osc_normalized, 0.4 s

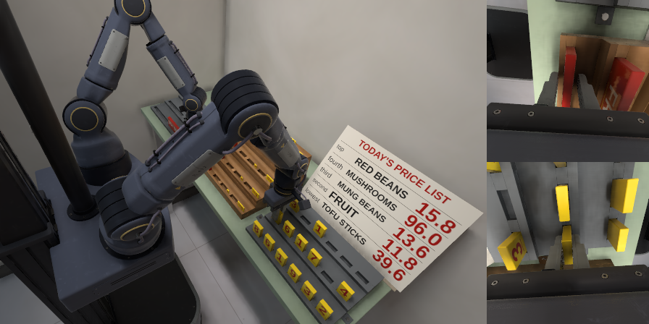R 463 -271 29, 0 0 -100, -100 -1 0, 11. L 388 137 26, 0 0 -100, 100 1 0, 27. Base. Camera 26 -630 737, 45 59 -67, 83 -55 8

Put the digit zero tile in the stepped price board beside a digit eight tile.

[0.030, 0.245, 0.399, 0.000, 0.000, 0.000, 1.00, 0.022, 0.422, 0.283, 0.000, 0.000, 0.000, 0.50, 0.000, 0.000, 0.000]
